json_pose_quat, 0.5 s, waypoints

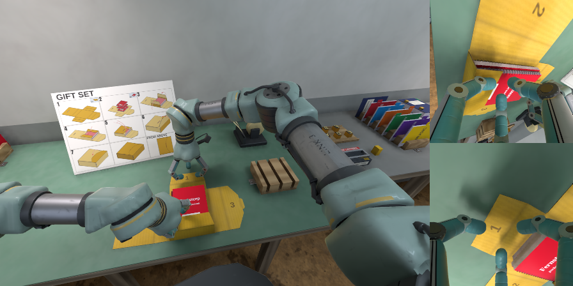R 580 -143 25, -8 2 -100, -97 23 9, 48, tips 0 -32 132, 28 16 133, -28 16 133. L 423 -56 56, 39 -31 -87, 77 62 13, 21, tips 0 19 146, 15 -9 146, -17 -10 147. Base. Camera 105 -35 552, 72 -31 -62, -40 -92 0
{"right": {"position": [0.580, -0.143, 0.025], "rotation": [0.026, 0.619, -0.784, -0.034], "gripper": 0.048, "thumb": [0.000, -0.032, 0.132], "index": [0.028, 0.016, 0.133], "middle": [-0.028, 0.016, 0.133]}, "left": {"position": [0.423, -0.056, 0.056], "rotation": [0.253, 0.433, 0.864, -0.053], "gripper": 0.021, "thumb": [0.000, 0.019, 0.146], "index": [0.015, -0.009, 0.146], "middle": [-0.017, -0.010, 0.147]}, "base": [0.000, 0.000, 0.000]}

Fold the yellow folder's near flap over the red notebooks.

{"right": {"position": [0.587, -0.144, 0.005], "rotation": [0.024, 0.621, -0.783, -0.030], "thumb": [0.000, -0.032, 0.133], "middle": [-0.027, 0.016, 0.133]}, "left": {"position": [0.422, -0.056, 0.054], "rotation": [0.253, 0.433, 0.863, -0.052], "gripper": 0.029, "index": [0.026, -0.014, 0.149]}}
